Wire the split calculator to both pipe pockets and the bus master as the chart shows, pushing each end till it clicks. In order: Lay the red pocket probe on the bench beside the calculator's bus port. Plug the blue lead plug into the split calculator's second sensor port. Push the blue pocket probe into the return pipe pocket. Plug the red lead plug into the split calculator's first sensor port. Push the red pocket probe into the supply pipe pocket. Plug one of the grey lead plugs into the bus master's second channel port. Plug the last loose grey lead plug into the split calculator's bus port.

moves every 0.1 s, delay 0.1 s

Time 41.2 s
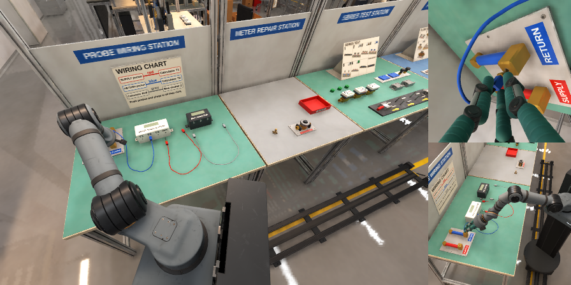C550 R350690418457569559540573444018e401591346

R500517499
R500519499
R500516499
R500509499
R500506499
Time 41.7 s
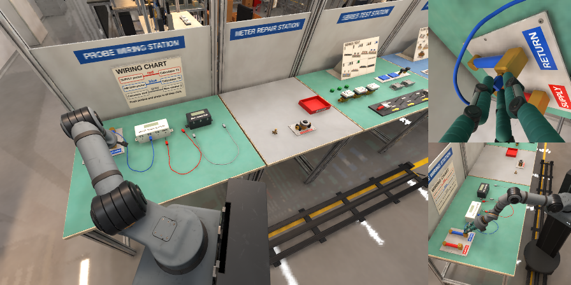C550 R349693418456567560539574445018e400594347

R500501499
R500499499
R500497499
R500496499
hold
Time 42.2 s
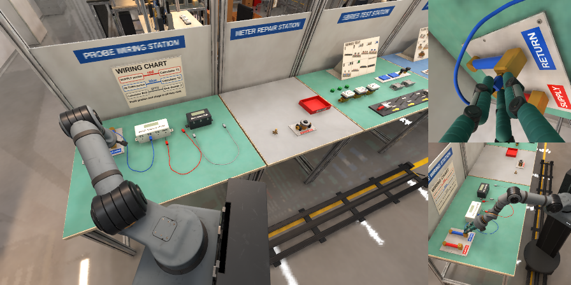C550 R350692417458570558541572443018e401593346

hold
hold
hold
hold
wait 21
R500497499501500501514
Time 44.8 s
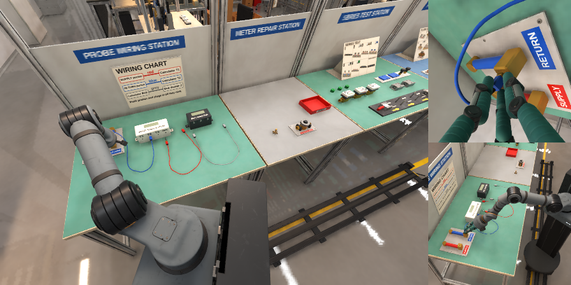C550 R350692417458570558541571443018e401593346

R500497499501500501505
R501500498
hold
R503503498500500500511
R510501488
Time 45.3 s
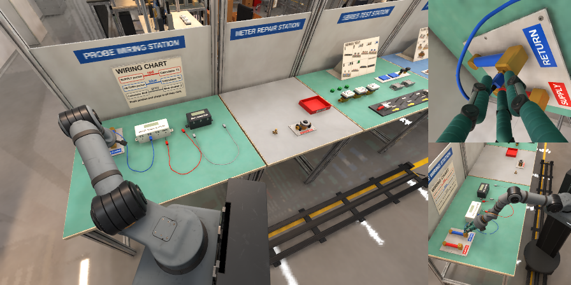C550 R350691418457569558540572444023e401592346

R517499476
R524496465499502502500
R527493459497505504514
R524487458495509508500
R520483462493513512500
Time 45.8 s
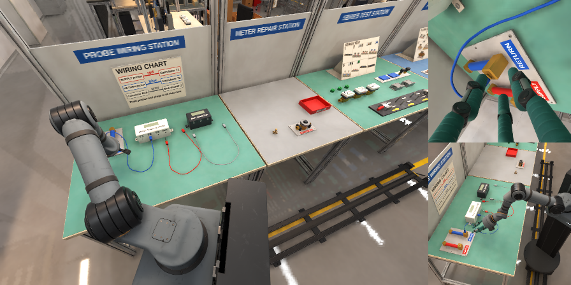C550 R360689401457568559534573441041e403585341

R522484471491516514500
R526488483490517516500
R529493497490518518500
R530498507489518518500
R530501513489517518500
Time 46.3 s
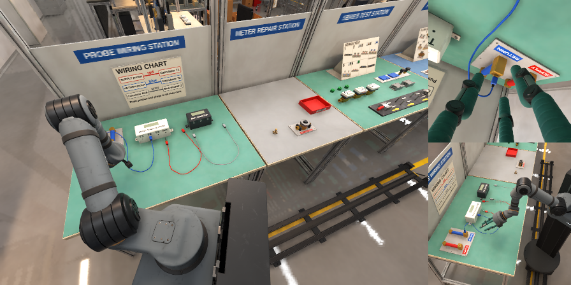C550 R373682391455565562492566425048e409576336

R529503516490517519500
R528503516490517519500
R528502516489517519500e526506525
R528502516489516519500
R528502518489516519500
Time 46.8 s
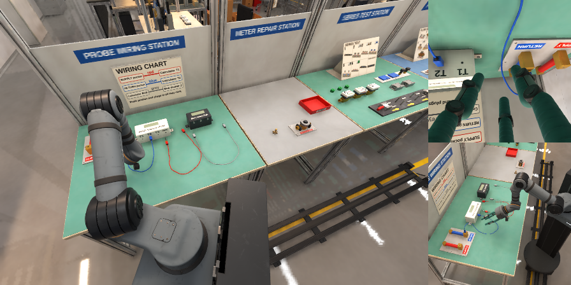C550 R389683399453561564448540424048e423579347

R528502517489515519500
R528502516489515519500
R528502517489515519500
R529502518489515519500
R529501517489515520500
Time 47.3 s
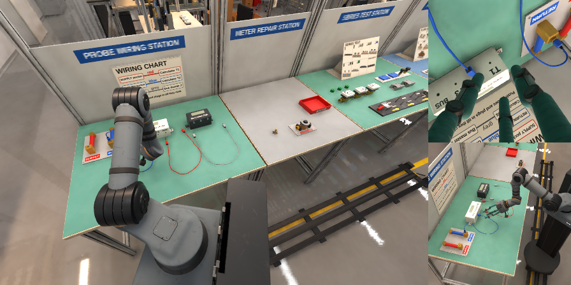C550 R404684408451556566421502439048e439583357

R529501517489515520500
R529502517489514519500
R529501518489514520500
R529502517489514520500
R530502517489513520500
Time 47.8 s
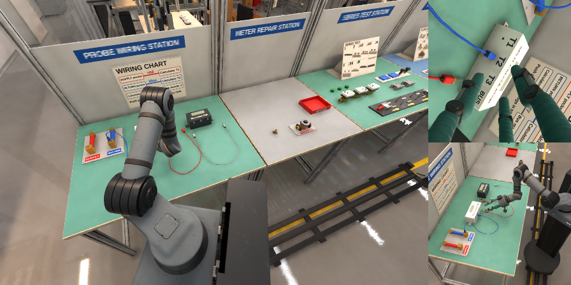C550 R420685417449551569415460466048e456587365

R529502517488513520500
R530501517488513520500
R530502517488513520500
R530502517488512520500
R531502518488512521500
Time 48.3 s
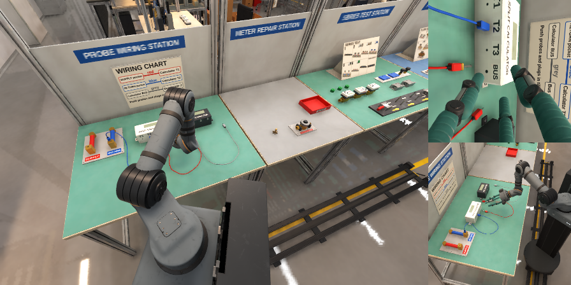C550 R436686426447547571432426498048e472592370

R532503518489512521500
R534504519489511520500
R535508520489510518500
R533518521491509515500
R526528520493507512500
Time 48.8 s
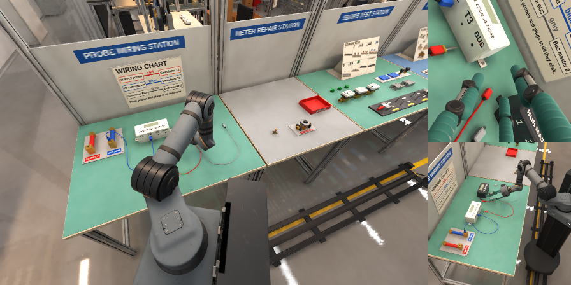C550 R454689437445542572465410526048e489599374

R512532514496504507500
R501529508498502503500
R497517503
hold
hold
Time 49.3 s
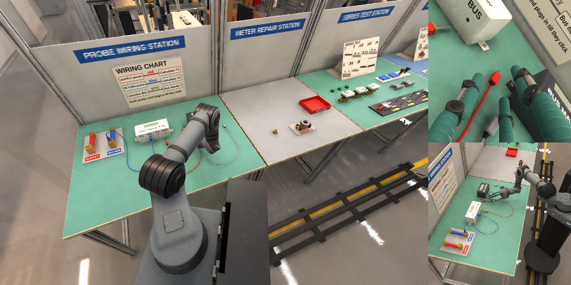C550 R459702442444540573476408532048e494614377

hold
R497502505
R494505511500501500492
R491509516
R490511517500500499483
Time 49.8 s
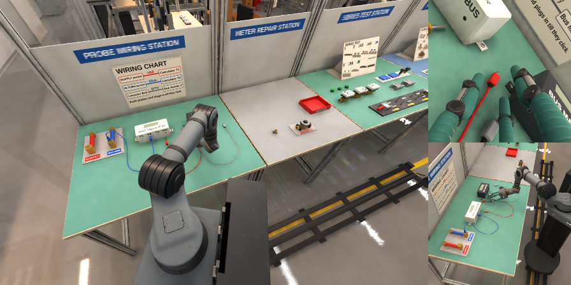C550 R457703445445540573476409533045e492615378

R492511514
R494511509500501500492
R496508505
R498505502500500500482
R499503501
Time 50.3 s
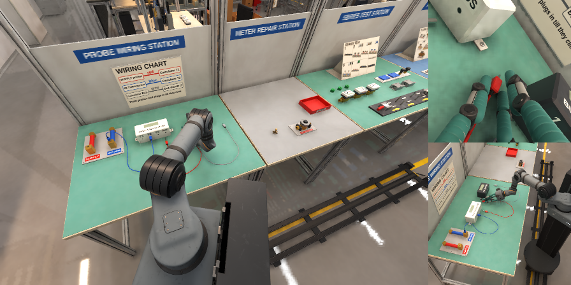C550 R454708451445540573476409533025e488622379

hold
hold
hold
hold
hold
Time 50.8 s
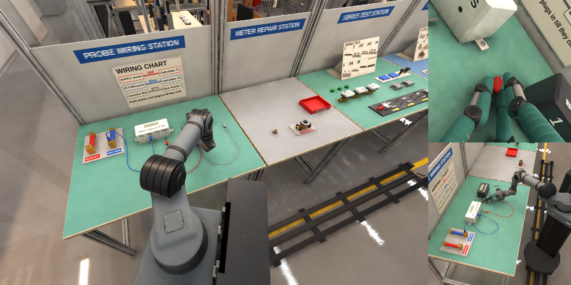C550 R454709451445541573476409533018e487623380

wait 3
R501499499
R502488497
R503477492
R508475477500501500500
R514479462500501500500
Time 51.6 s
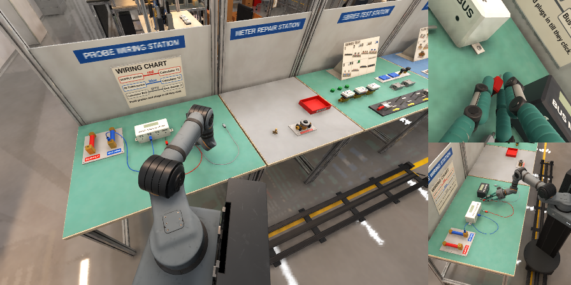C550 R455703448446541574476409533018e488617379

R518483454500502500500
R518486452500503501500
R511487451500503501500
R499489452500503501500
R480493460500503500500
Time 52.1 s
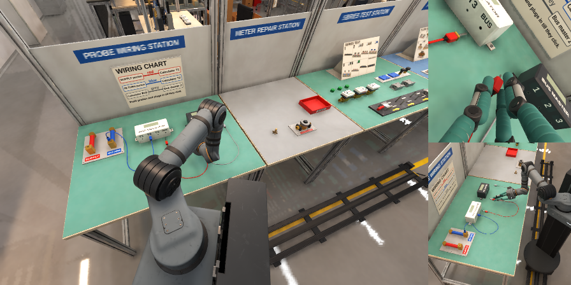C550 R462694423451541577478409535018e499605371

R462496469500504500500
R452500476500504500500
R449501479500504500500
R450501480500504500500
R451500480500505500500
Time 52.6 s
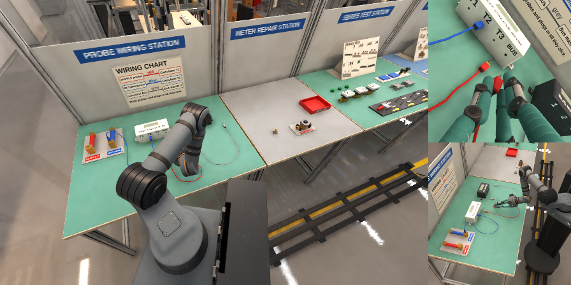C550 R441693408457542580480409537018e485607368

R451500480501505500500
R450500481501505500500
R449501483501505500500
R450504489501505500500
R456510506500504500500
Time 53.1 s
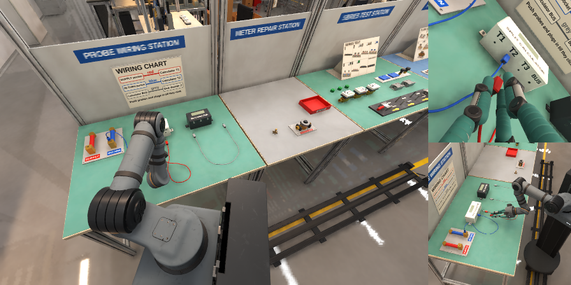C550 R414693399463541583483409538018e445608360

R464515524500503500500
R475516531
R486514527
R494507516
R498502505
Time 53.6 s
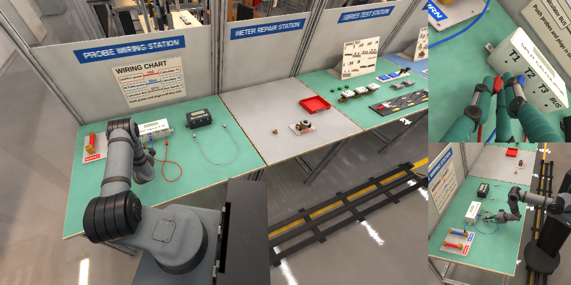C550 R400700410467541585485409538018e422612354

hold
hold
hold
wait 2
R497500508
R493501516
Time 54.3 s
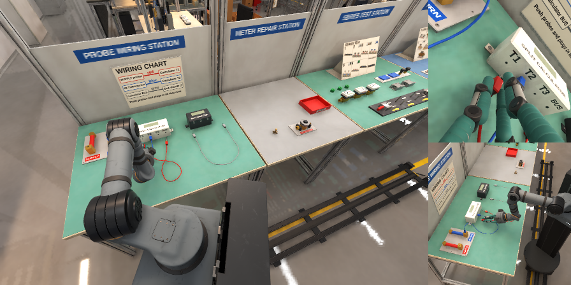C550 R400700411466541585485409538018e422612355

R492501519
R493500517
R495499512
R497499507e497500504
R498500504e497500504
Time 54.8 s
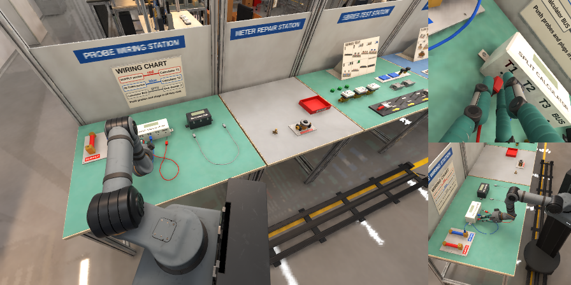C550 R396701419466541585485409538018e420612356

R499501504
R498500505
R498499506
hold
R498500503
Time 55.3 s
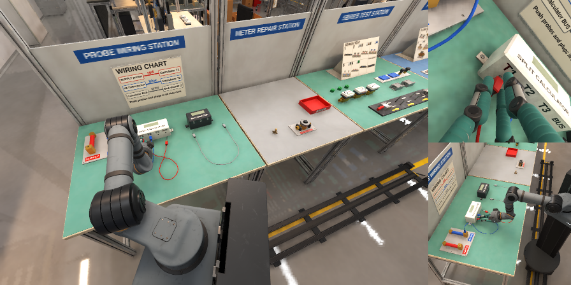C550 R395701422467541585485409538018e419611358

hold
hold
hold
R498500503
R497500506
R497500508
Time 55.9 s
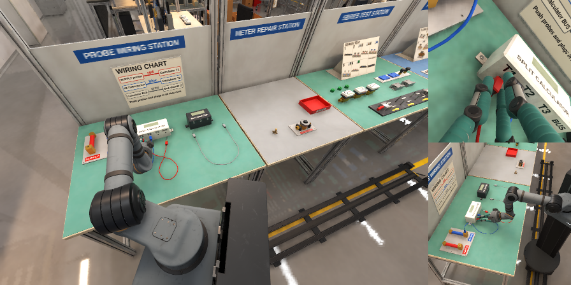C550 R395701422467541585485409538018e419611358

R496500509
R495500511
R495500511
R496500510
R496500509
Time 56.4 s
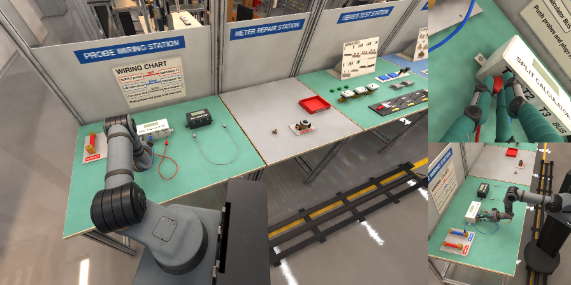C550 R394701424467542584485409539018e418611359

R497500506
R499500502
R500500499
R501500497
hold
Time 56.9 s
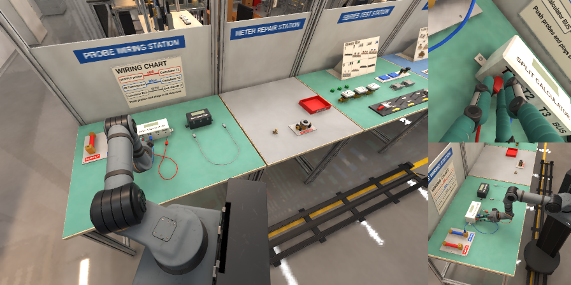C550 R395701423467541585485409538018e419611358

hold
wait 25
R501500497500500500515
R501500497500500500505
hold
hold
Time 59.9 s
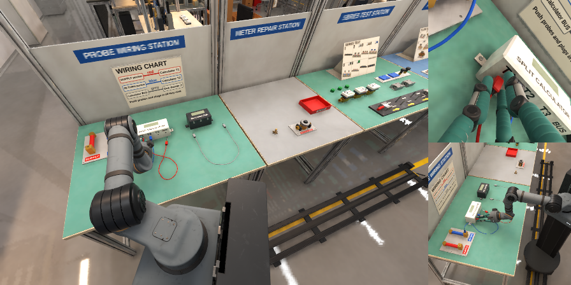C550 R395701423467541585485409538023e419612358

R501498499500500500511
R503489493
R509480486499500500500
R521477483497500499500
R533481485494501498514
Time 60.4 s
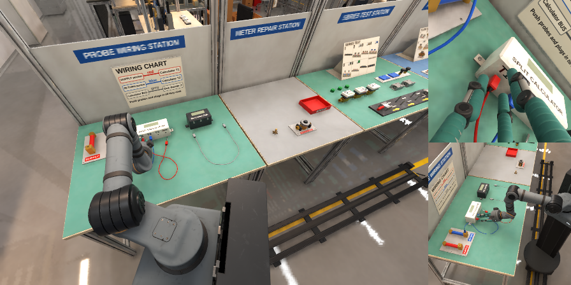C550 R397696419467541585485409538034e421607357

R541488491491501497500
R542495495488501496500
R543499497487500495500
R543502497486500494500
R543507498486501494500
